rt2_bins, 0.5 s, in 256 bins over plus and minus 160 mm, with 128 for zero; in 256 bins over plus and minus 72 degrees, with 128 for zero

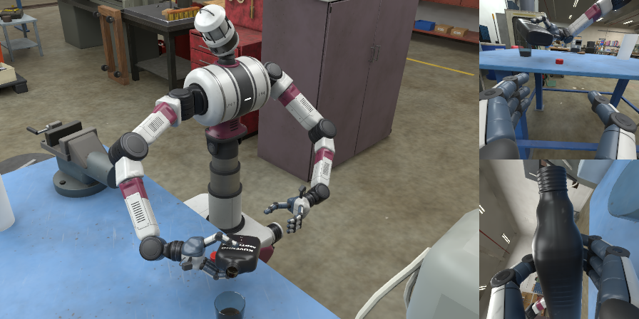R 618 -483 1046, 77 64 0, 23 -28 -93, 51, tips 0 -34 144, 23 34 146, 0 35 147, -23 35 147. L 480 -128 914, 0 -100 0, -100 0 0, 94, tips 0 57 145, 23 -55 147, 0 -55 147, -23 -55 147. Camera 1288 -1098 1902, -63 59 -51, 68 73 1

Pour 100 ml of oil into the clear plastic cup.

0 121 134 141 104 108 130 182 128 128 128 128 128 128 128 128 128 128 128 128 128 128 128 128 128 128 63 128 128 128 128 128 128 128 128 128 128 128 128
